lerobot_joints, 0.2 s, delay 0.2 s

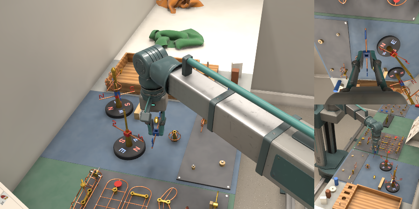R joints 34 93 116 116 0 -93 49, 622 -388 113, 0 0 -100, 99 12 0, 17. Torso joints 618. Base. Camera 365 333 784, 26 -75 -61, -96 -29 -5
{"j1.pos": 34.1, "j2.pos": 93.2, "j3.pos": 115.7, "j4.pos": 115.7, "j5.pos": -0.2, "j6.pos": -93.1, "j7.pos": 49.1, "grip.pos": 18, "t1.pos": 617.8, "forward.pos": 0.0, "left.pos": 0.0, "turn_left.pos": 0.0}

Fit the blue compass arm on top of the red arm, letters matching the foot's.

{"j1.pos": 32.1, "j2.pos": 98.4, "j3.pos": 156.8, "j4.pos": 156.8, "j5.pos": -0.3, "j6.pos": -98.4, "j7.pos": 79.2, "grip.pos": 10, "t1.pos": 617.8, "forward.pos": 0.0, "left.pos": -0.1, "turn_left.pos": 0.0}
